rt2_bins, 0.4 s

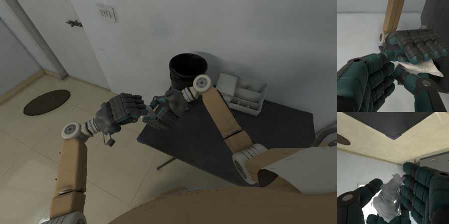R 473 -89 925, 8 85 -52, -100 9 -1, 43, tips 0 -37 181, 43 32 183, 14 32 183, -14 32 183, -43 32 183. L 484 -46 998, 6 -99 12, -2 -12 -99, 0, tips 0 11 179, 43 -7 184, 14 -7 184, -14 -6 183, -43 -6 183. Camera 88 -27 1488, 55 -20 -81, -35 -94 0

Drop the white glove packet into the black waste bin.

0 127 127 128 128 128 128 211 128 133 128 128 123 128 128 123 128 128 123 128 128 123 128 128 128 128 128 128 128 255 128 128 128 128 128 128 128 128 128 128 128 128 128 128 128
